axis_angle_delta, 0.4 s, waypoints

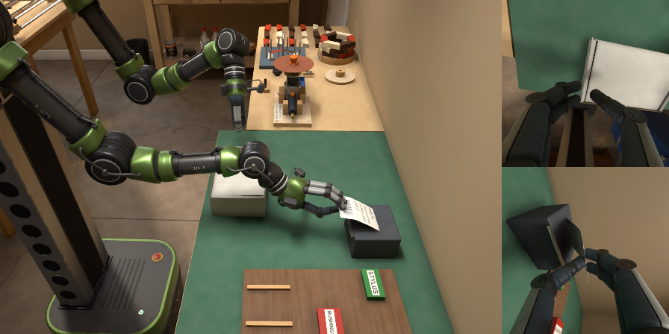R 829 -247 126, 97 -22 -14, 14 0 99, 0, tips 0 -7 144, 12 6 146, -12 6 146. L 559 63 153, 3 -4 -100, 9 -99 4, 12, tips 0 15 145, 12 -14 146, -12 -14 146. Base. Camera 674 -935 813, -6 77 -64, 100 6 -3

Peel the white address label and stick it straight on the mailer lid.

right position: -6.2 2.3 2.3; rotation: -0.02 0.00 1.00 19.2; gripper: 0.0; thumb: 0.0 0.8 -0.4; index: 0.0 -0.7 -0.4; middle: 0.0 -0.7 -0.3
left position: 1.0 0.5 0.2; rotation: 0.39 0.27 -0.88 5.6; gripper: 1.3; thumb: 0.0 0.0 0.0; index: 0.0 0.0 0.0; middle: 0.0 0.0 0.0
base: 0.0 0.0 0.0
